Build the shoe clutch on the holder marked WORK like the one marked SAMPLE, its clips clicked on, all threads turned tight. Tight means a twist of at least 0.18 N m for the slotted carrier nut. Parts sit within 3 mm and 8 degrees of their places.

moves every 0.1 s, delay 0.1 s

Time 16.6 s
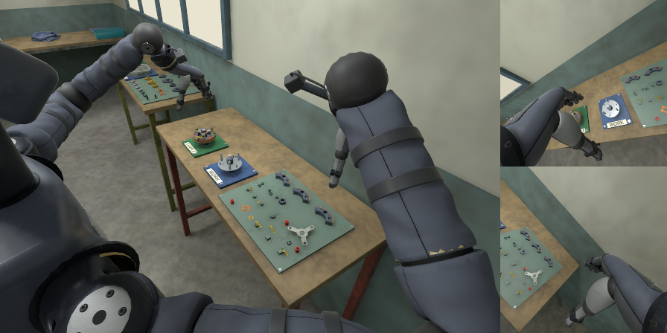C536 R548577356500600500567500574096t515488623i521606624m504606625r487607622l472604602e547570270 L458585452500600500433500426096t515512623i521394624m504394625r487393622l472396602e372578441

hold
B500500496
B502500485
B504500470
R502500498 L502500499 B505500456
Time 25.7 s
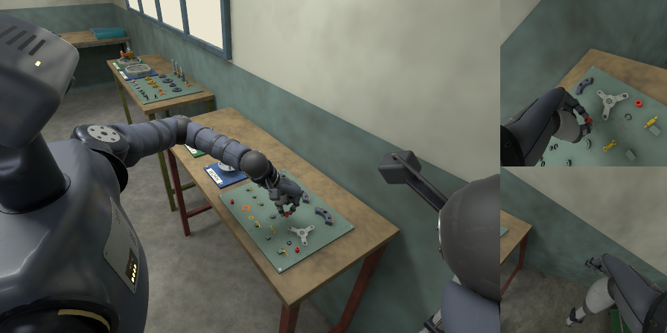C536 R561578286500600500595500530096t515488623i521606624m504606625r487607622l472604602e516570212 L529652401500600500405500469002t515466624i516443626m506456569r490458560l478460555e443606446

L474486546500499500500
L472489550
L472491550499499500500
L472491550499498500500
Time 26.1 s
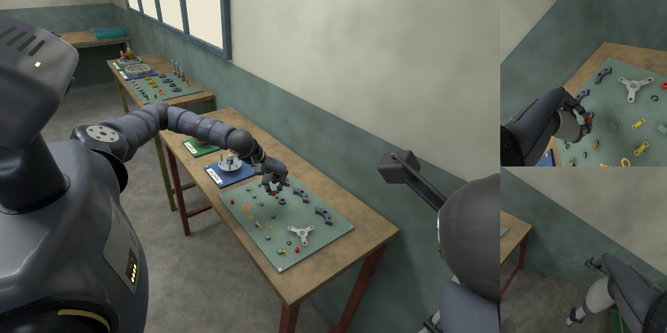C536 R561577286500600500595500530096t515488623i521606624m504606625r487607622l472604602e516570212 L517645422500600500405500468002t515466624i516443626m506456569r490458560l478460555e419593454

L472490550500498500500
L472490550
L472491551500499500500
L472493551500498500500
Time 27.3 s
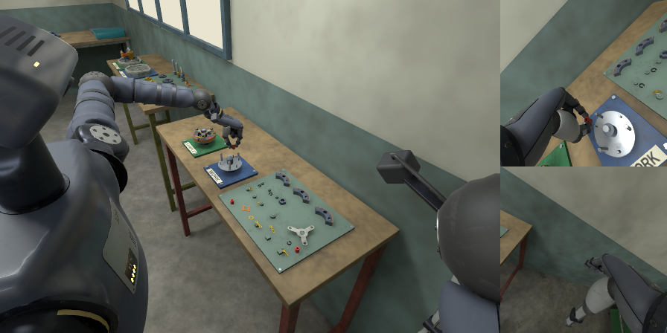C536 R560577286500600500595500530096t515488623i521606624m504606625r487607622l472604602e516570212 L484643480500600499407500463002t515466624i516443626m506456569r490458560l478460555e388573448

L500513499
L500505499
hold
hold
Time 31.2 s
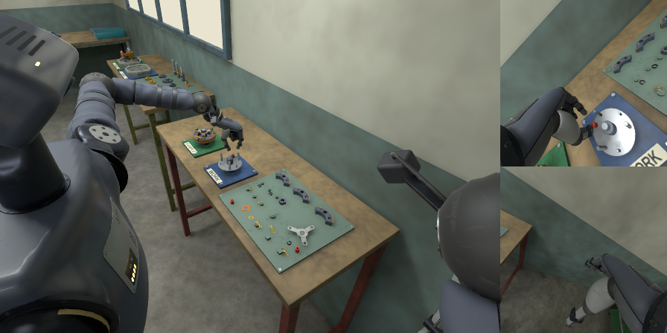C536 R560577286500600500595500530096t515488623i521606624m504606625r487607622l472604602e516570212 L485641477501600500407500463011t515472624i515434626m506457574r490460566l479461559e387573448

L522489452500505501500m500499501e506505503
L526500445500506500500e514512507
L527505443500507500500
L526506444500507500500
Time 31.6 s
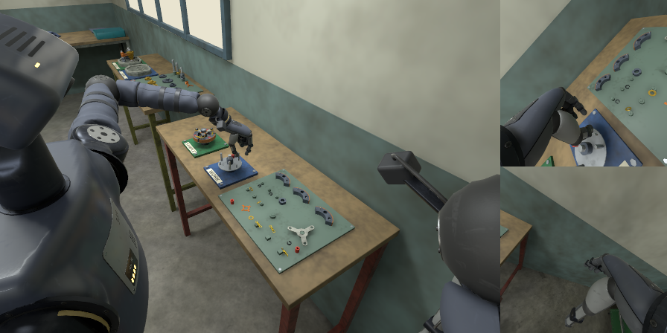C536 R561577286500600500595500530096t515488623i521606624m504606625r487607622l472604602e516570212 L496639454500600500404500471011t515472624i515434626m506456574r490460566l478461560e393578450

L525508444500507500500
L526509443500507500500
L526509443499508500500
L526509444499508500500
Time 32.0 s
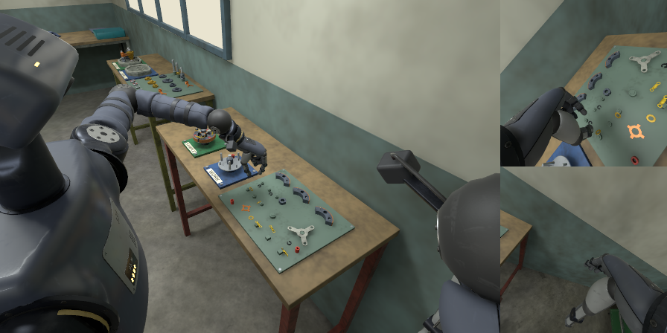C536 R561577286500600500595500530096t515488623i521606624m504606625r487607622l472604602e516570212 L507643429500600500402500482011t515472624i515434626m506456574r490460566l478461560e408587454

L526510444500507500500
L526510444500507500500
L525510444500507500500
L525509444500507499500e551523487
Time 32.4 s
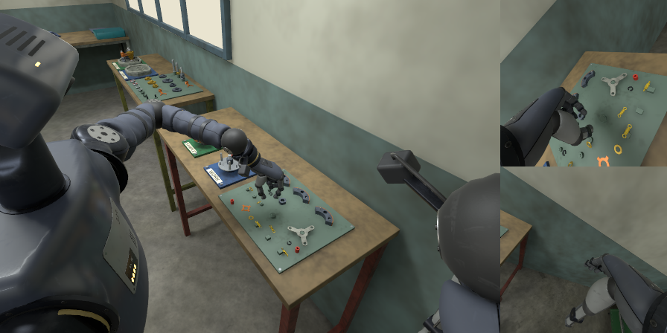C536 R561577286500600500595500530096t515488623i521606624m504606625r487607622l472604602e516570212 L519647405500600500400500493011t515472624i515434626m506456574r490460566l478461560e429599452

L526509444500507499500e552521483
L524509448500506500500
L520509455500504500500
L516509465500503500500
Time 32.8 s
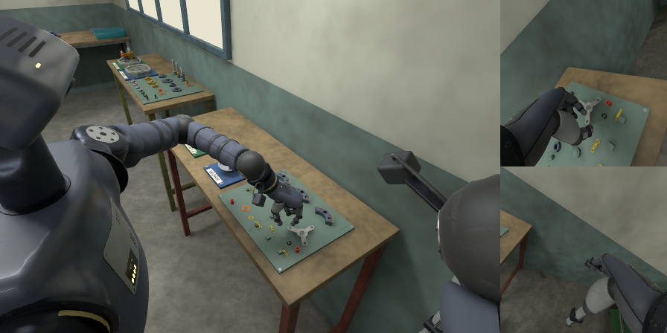C536 R561578286500600500595500530096t515488623i521606624m504606625r487607622l472604602e516570212 L529651382500600500400500501011t515472624i515434626m506456574r490460566l478461560e450608443

L510512476
L505511487
L502507496
hold
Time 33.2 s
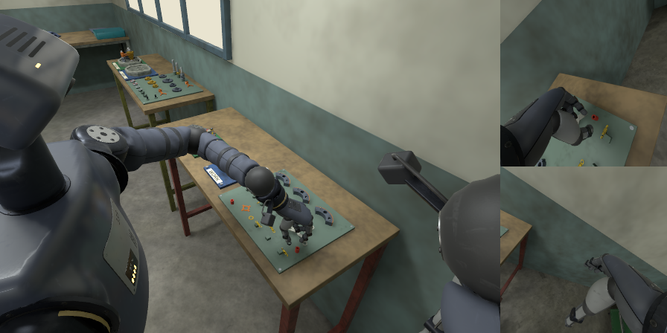C536 R561578286500600500595500530096t515488623i521606624m504606625r487607622l472604602e516570212 L532655375500600500400500503011t515472624i515434626m506456574r490460566l478461560e456612439

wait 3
L500500500
hold
hold
L503504498
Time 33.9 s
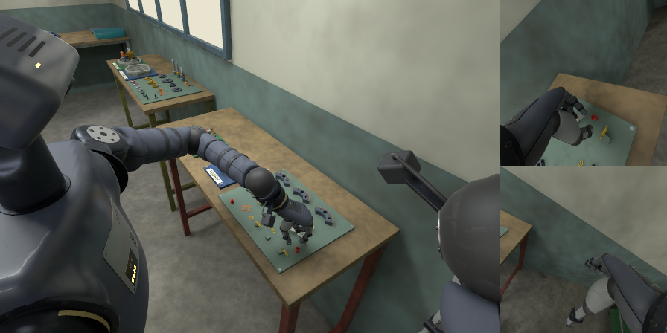C536 R561578286500600500595500530096t515488623i521606624m504606625r487607622l472604602e516570212 L532655376500600500400500503011t515472624i515434626m506456574r490460566l478461560e456612439

L505509495
L505511495
L504510497
L502509499
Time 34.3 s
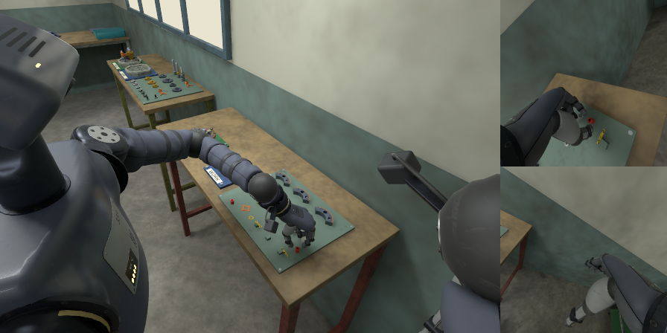C536 R561578286500600500595500530096t515488623i521606624m504606625r487607622l472604602e516570212 L534659374500600500400500503011t515472624i515434626m506456574r490460566l478461560e457614437

L500508500
L499505500
L500503500
L500502500
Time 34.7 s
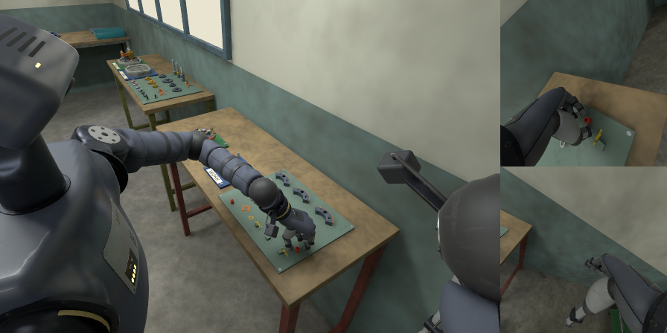C536 R561577286500600500595500530096t515488623i521606624m504606625r487607622l472604602e516570212 L534662374500600500400500503011t515472624i515434626m506456574r490460566l478461560e457615436

hold
hold
Lt499497501i500506500
Lt499496501i500507500
Lt500496500
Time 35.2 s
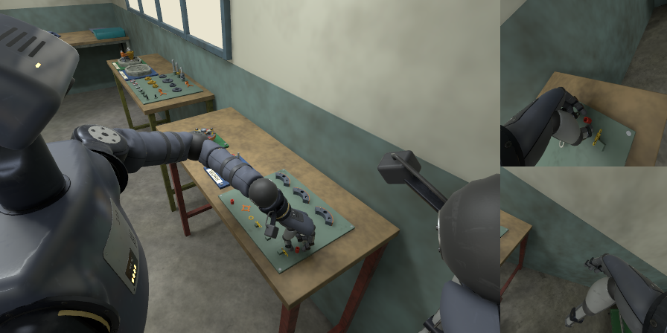C536 R561578286500600500595500530096t515488623i521606624m504606625r487607622l472604602e516570212 L534662374500600500400500503009t515471625i515437626m506456575r490460566l478461560e457616436

Lt500494500i501507500
Lt500494500i501507500
Lt500495500i501507500
Lt501496498i501506497m500500499
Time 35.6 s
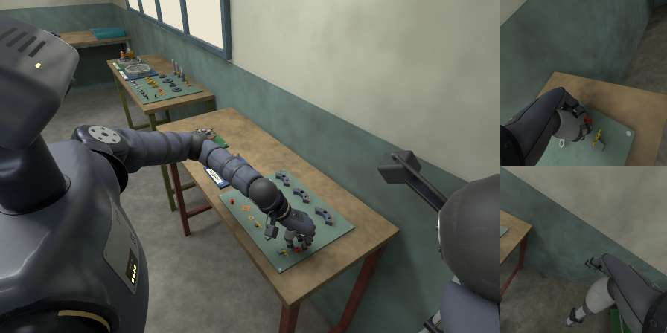C536 R561577286500600500595500530096t515488623i521606624m504606625r487607622l472604602e516570212 L534662374500600500400500503002t515467625i516443627m506456575r490460566l478461560e457616436

Lt501495498i501506497m500500497r500500498l500499498
Lt501495498r500500497l501500497
L500498500i501504498m500500497
L500496500m500500497r500500497l500500498
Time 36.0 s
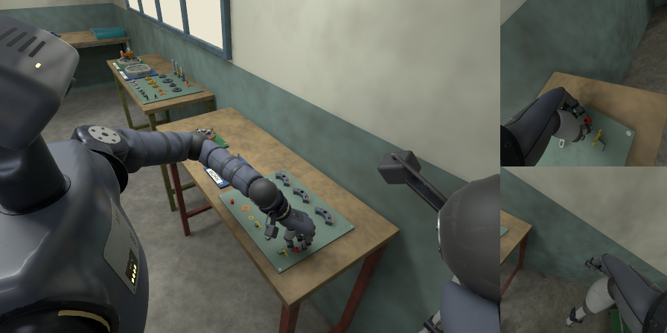C536 R561578286500600500595500530096t515488623i521606624m504606625r487607622l472604602e516570212 L534662374500600500400500503002t515467625i516444626m506456572r490460564l479461557e457616436

L500493500
L500491500
L500490500e502493502
L500491500e502493502
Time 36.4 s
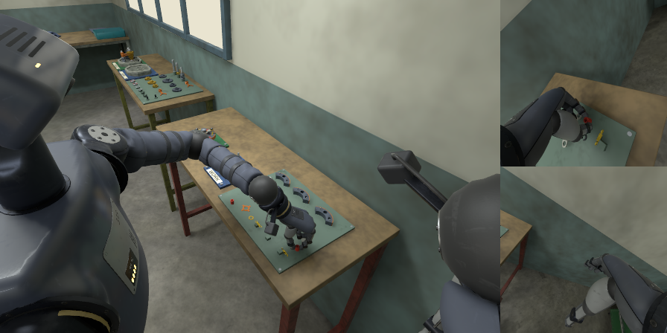C536 R561577286500600500595500530096t515488623i521606624m504606625r487607622l472604602e516570212 L534659374500600500400500503002t515467625i516443626m506456569r490460561l478460556e458614437

L500494500
L500497500m500500499r499499499l501499499
hold
hold
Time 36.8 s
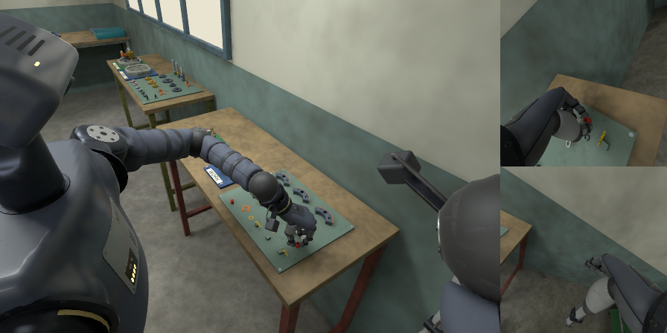C536 R561578286500600500595500530096t515488623i521606624m504606625r487607622l472604602e516570212 L534657374500600500400500503002t515467625i516443626m506456569r490459561l479460555e458613437

hold
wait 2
L498487503500501500500
L495475509
L487476525
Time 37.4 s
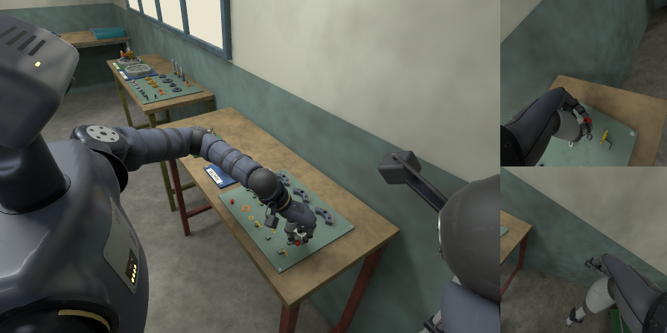C536 R561578286500600500595500530096t515488623i521606624m504606625r487607622l472604602e516570212 L534652375500600500400500504002t515467625i516443626m506456569r490459561l479459555e457610439

L479484541500501500500
L473489552499502500500
L472491555499502500500e443474526
L472492555500502500500e443472520
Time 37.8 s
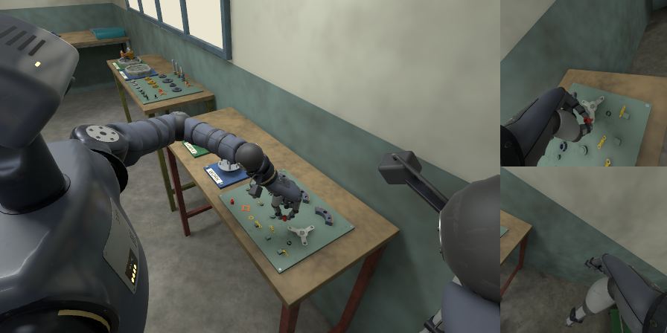C536 R561577286500600500595500530096t515488623i521606624m504606625r487607622l472604602e516570212 L523646396500600500400500506002t515467625i516443626m506456569r490459561l479459555e436601450

L472492554500502500500e443472514
L472492554500502500500
L472491555500502501500
L472492555500502501500
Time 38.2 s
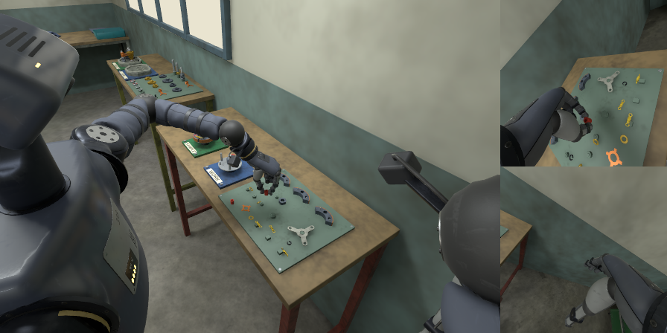C536 R561578286500600500595500530096t515488623i521606624m504606625r487607622l472604602e516570212 L510642420500600500400500509002t515467625i516443626m506456569r490459561l479459555e412589454

L472492555500502500500
L472493554500502500500
L472493554
L472495554500502501500
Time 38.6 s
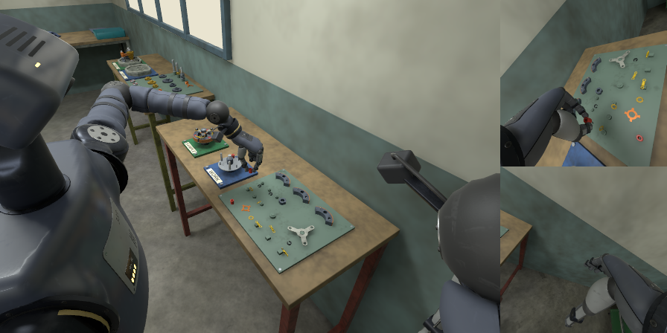C536 R561577286500600500595500530096t515488623i521606624m504606625r487607622l472604602e516570212 L500639441500600500401500511002t515467625i516443626m506456569r490459561l479459555e399581452

L473499552
L478509543500501500500
L484518530
L492523515501501500500
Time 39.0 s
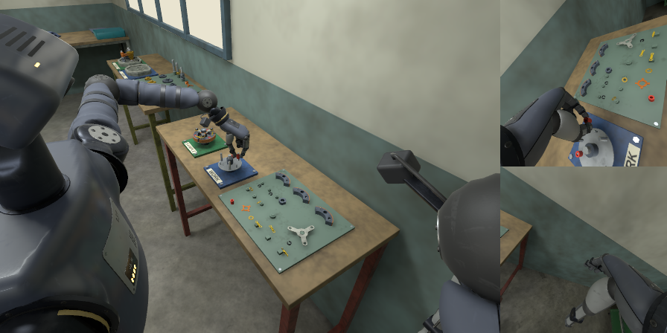C536 R560577286500600500595500530096t515488623i521606624m504606625r487607622l472604602e516570212 L488642463500600499401500513002t515467625i516443626m506456569r490459561l479459555e390575449

L498522504
L501514500
L500506500
L500501500500500500500
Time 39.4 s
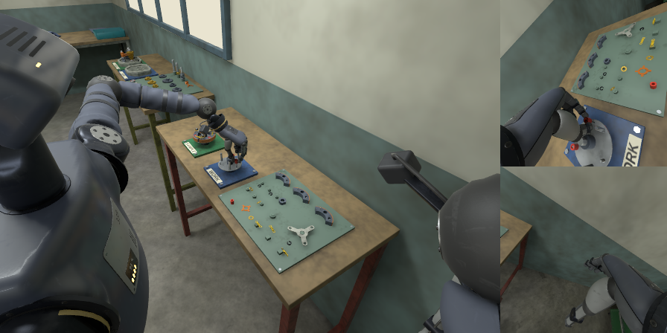C536 R561578286500600500595500530096t515488623i521606624m504606625r487607622l472604602e516570212 L488649464500600500401500514002t515467625i516443626m506456569r490459561l479459555e391576450

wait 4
L500500499
L500501499
L500502499
L500502499
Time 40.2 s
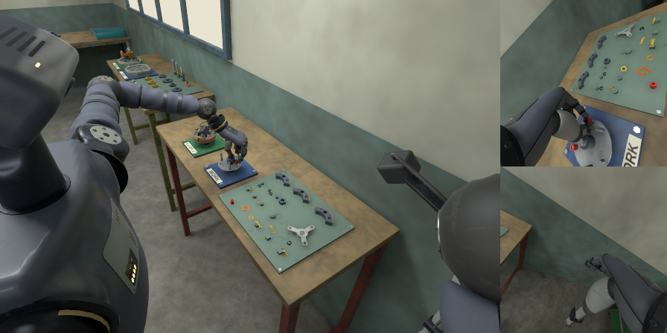C536 R561577286500600500595500530096t515488623i521606624m504606625r487607622l472604602e516570212 L488649464500600500401500513002t515467625i516443626m506456569r490459561l479459555e391577450

L500502500
L500503500
L500503500
L500504500
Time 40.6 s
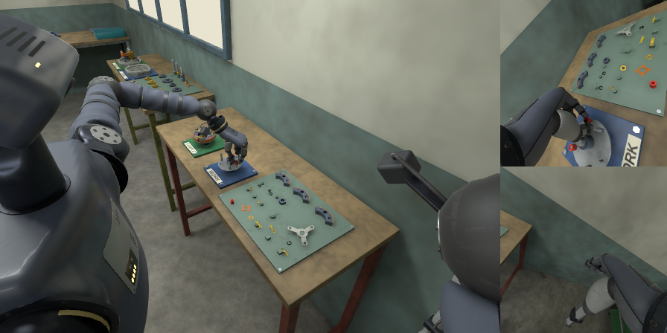C536 R561577286500600500595500530096t515488623i521606624m504606625r487607622l472604602e516570212 L488650463500600500401500514002t515467625i516443625m506456569r490459561l479459555e392577450

L500505500
L500506500
L500505500
L500504499
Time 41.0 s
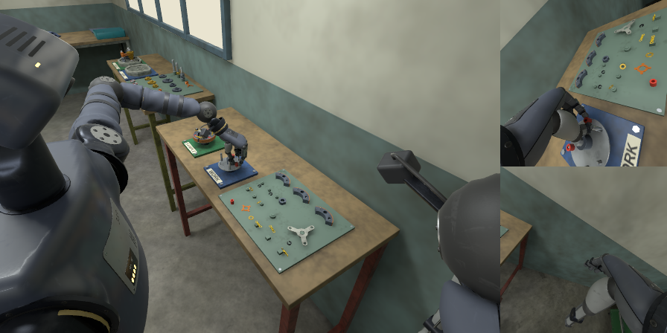C536 R561577286500600500595500530096t515488623i521606624m504606625r487607622l472604602e516570212 L488652464500600500401500513002t515467625i516443625m506456569r490459561l479459555e392577450

hold
hold
hold
Lt501497499i500502499
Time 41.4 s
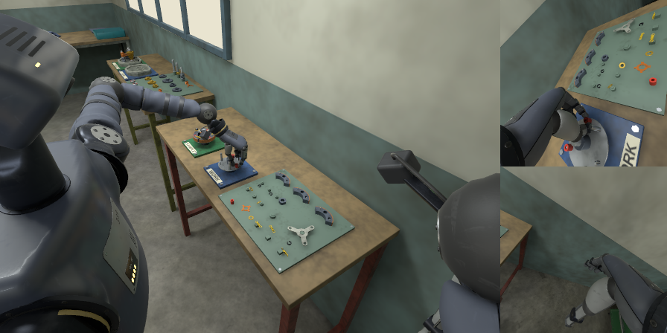C536 R561577286500600500595500530096t515488623i521606624m504606625r487607622l472604602e516570212 L488653463500600500401500513002t515467625i516443625m506456569r490459561l479459555e392577450

Lt501500500i500500501
Lt500502500i500498500
Lt500503500i500497500
Lt500504500i500496499
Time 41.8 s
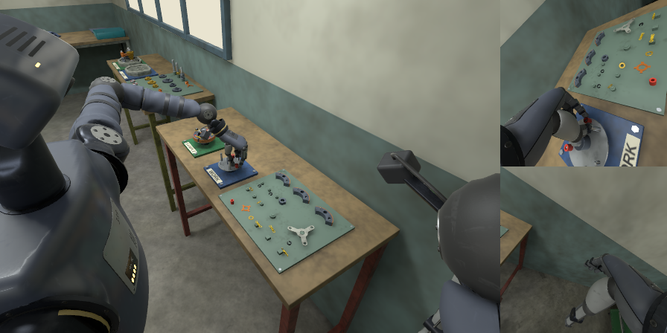C536 R561577286500600500595500530096t515488623i521606624m504606625r487607622l472604602e516570212 L488653463500600500401500514005t515469625i516442626m506456569r490459561l479459555e392577450

Lt500505500i499493500m500500502r500500501l500500501
Lt500502500m500501503r500501503l500500502
Lm500501504
Lr500501503l500500502
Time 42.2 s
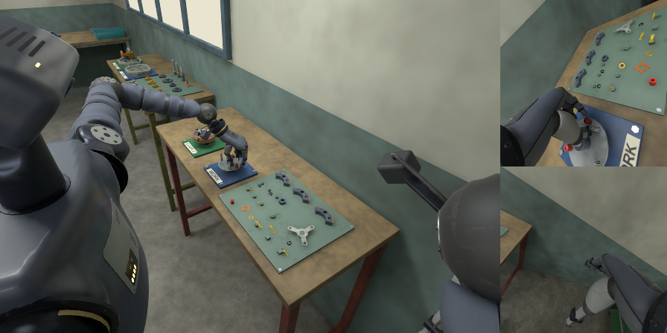C536 R561577286500600500595500530096t515488623i521606624m504606625r487607622l472604602e516570212 L488653463500600500401500514011t515472625i516436626m507457571r490459562l478460556e392577450

Lm500500502r500500502
L499499500m500499502r500500502
L499497500l500501501
L500489500r500500501
L500479500
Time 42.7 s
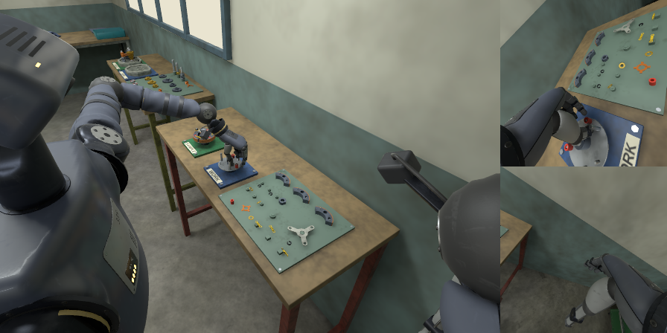C536 R561578286500600500595500530096t515488623i521606624m504606625r487607622l472604602e516570212 L488653463500600500401500513011t515472625i515435626m507456574r490460565l478460558e392577450

L499471494500501500500l501500501
L498466483500503500500l501500501
L497475468500506500500
L495492454500509500500e490496496
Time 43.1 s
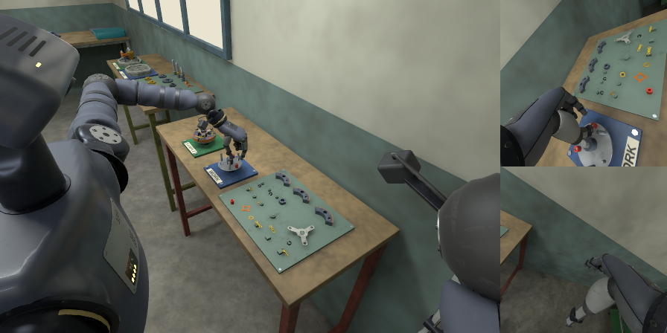C536 R561577286500600500595500530096t515488623i521606624m504606625r487607622l472604602e516570212 L487639458500600500401500516011t515472625i515435626m507456574r490460566l479460559e388573448

L494508447500510500500e493500497
L494519448500510500500e501502500
L495526454499509501500e505503503
L497526463499508500500
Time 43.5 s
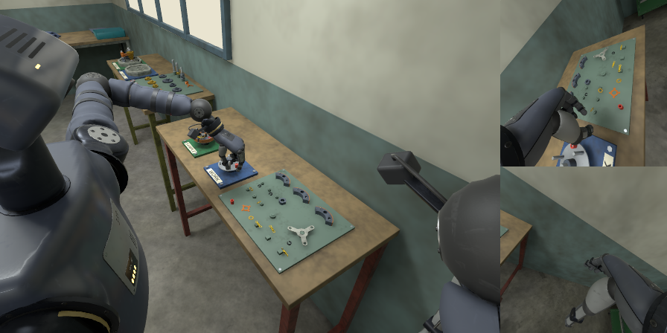C536 R561577286500600500595500530096t515488623i521606624m504606625r487607622l472604602e516570212 L485644436500600501405500531011t515472625i515435626m507456574r490460566l479460559e387574448

L497524473499506500500
L498521483
L499515491
L499508496500500500500
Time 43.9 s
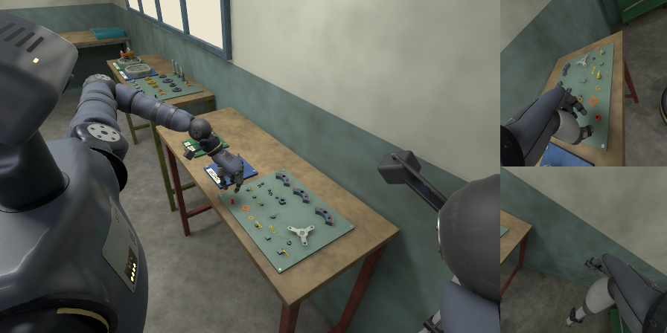C536 R561578286500600500595500530096t515488623i521606624m504606625r487607622l472604602e516570212 L484654426500600500407500537011t515472625i515435626m507456574r490460566l479460559e390576449

hold
L500500500
hold
hold
L500500501
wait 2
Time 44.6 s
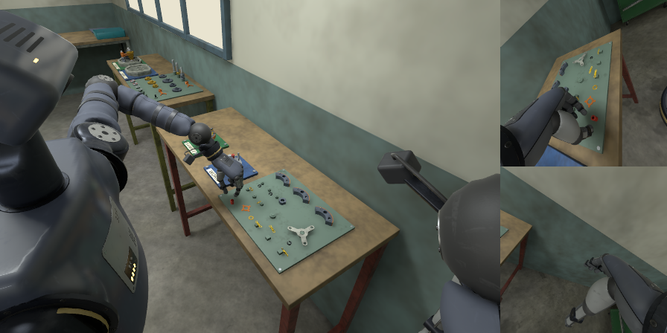C536 R561577286500600500595500530096t515488623i521606624m504606625r487607622l472604602e516570212 L484655426500600500407500537011t515472625i515435626m507456574r490460566l479460559e390576449

hold
L502504497
L503508494
L503510495
L502510496
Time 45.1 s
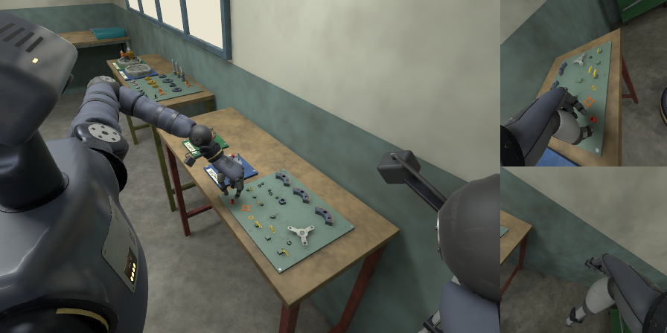C536 R561577286500600500595500530096t515488623i521606624m504606625r487607622l472604602e516570212 L484657424500600500407500537011t515472625i515435626m507456574r490460566l479460559e392577450

L501509498
L500508500
L500506500
L500504500
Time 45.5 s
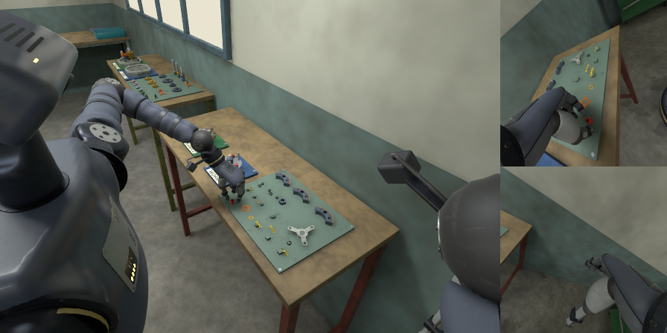C536 R561577286500600500595500530096t515488623i521606624m504606625r487607622l472604602e516570212 L485661424500600500407500537011t515472625i515435626m507456574r490460566l479460559e394579451

L500502500
hold
Lt500495500i500505500
Lt500494500i500506500
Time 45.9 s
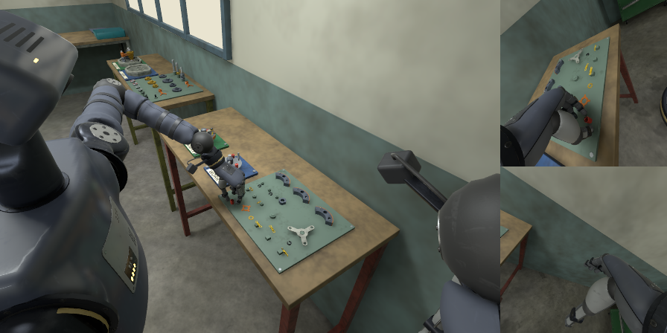C536 R561578286500600500595500530096t515488623i521606624m504606625r487607622l472604602e516570212 L485662424500600500407500537011t515472625i515435626m507456574r490460566l479460559e394579451

Li500506500
Lt500495500i501507500
Lt500495500i501506500
Lt500499499i501503499
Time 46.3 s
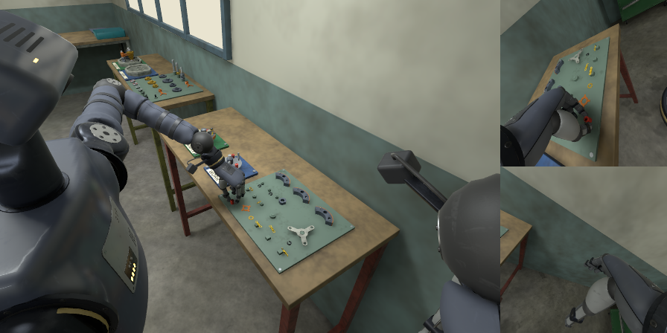C536 R561578286500600500595500530096t515488623i521606624m504606625r487607622l472604602e516570212 L485662423500600500407500537002t515466625i516441626m507456574r490460566l479460559e394579451

Lt500495498i501505498m500500498r500500499l500500499
Lm500500497r500500497l500500498
Lt501493498i501506498
L500498500m500500497r500500497l500500498
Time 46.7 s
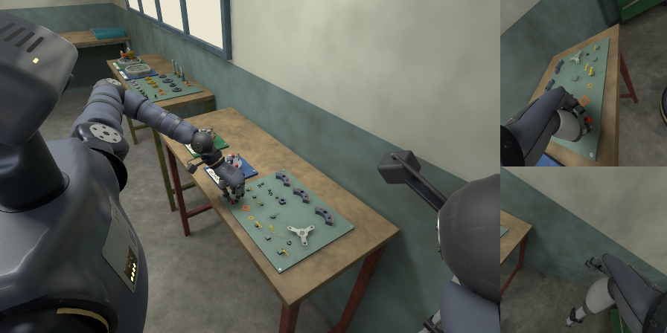C536 R561578286500600500595500530096t515488623i521606624m504606625r487607622l472604602e516570212 L485662423500600500407500537001t515466624i516442626m507456573r490460565l479460559e394579451

L500496500t501494499m500500497r500499498l500500498
L500493500
L500491500
L500491500
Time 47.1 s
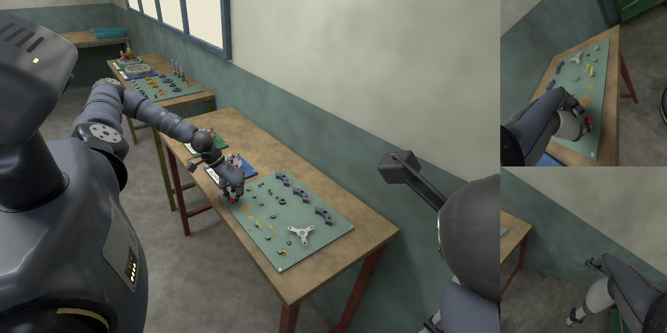C536 R561578286500600500595500530096t515488623i521606624m504606625r487607622l472604602e516570212 L485660423500600500407500537001t515466625i516443626m507456569r490459562l478460556e393578450

L500492500
L500494500
L500496500
hold
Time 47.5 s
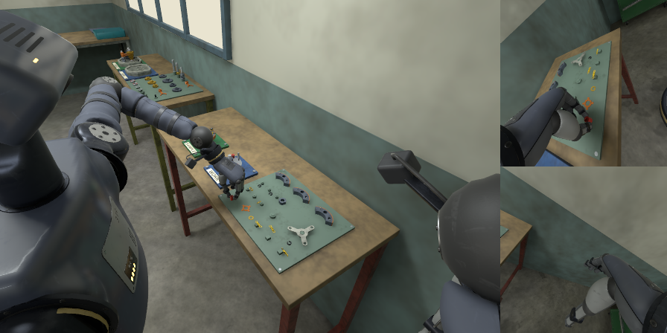C536 R561577286500600500595500530096t515488623i521606624m504606625r487607622l472604602e516570212 L485657424500600500407500537001t515465625i516443626m507456569r490459562l478460556e392577450

hold
hold
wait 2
L499486503500501500500
L497473509
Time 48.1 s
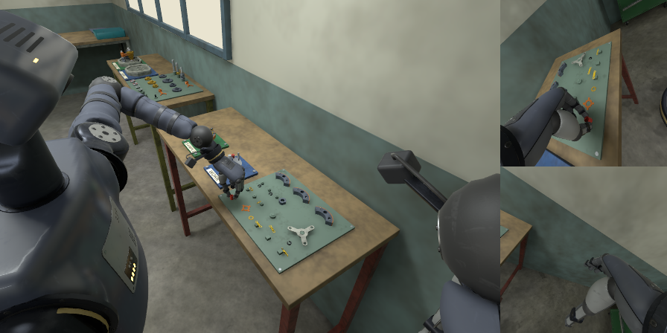C536 R561578286500600500595500530096t515488623i521606624m504606625r487607622l472604602e516570212 L485654424500600500407500538001t515465625i516443626m507456569r490459562l478460556e391576450

L492470525500502500500
L488473542500503500500
L485476552500504500500
L483480557500504500500
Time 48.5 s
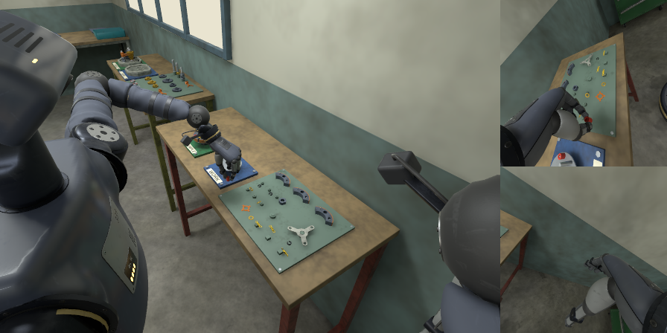C536 R561577286500600500595500530096t515488623i521606624m504606625r487607622l472604602e516570212 L480642440500600500409500541001t515465625i516443626m507456569r490459562l478460556e384572446

L483485559500504500500
L484493557500504500500
L486506547500503500500t502494499i500506499m500500499r500500499l501499499
L490517534
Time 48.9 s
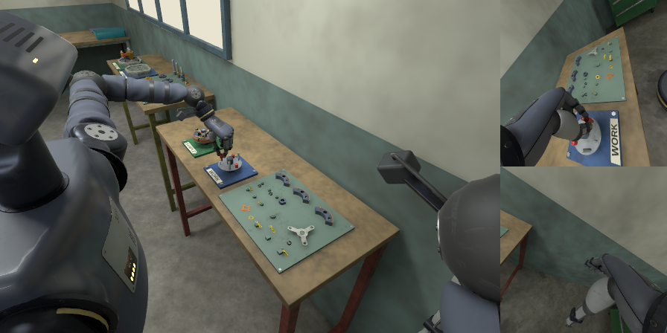C536 R561577286500600500595500530096t515488623i521606624m504606625r487607622l472604602e516570212 L473640464501600500411501546001t515465625i516442626m507456569r490459562l478460556e384572446

L495523518
L498522506
L499515500
L500506499
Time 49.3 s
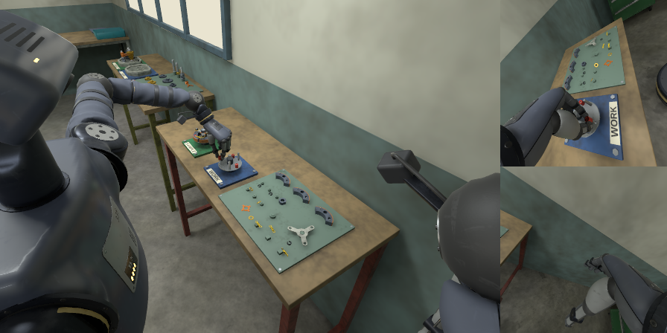C536 R561578286500600500595500530096t515488623i521606624m504606625r487607622l472604602e516570212 L472648469500600500411500546001t517465625i516442626m507456568r490459561l479459555e386574448

hold
hold
L500500500t499494498i501506498
hold
hold
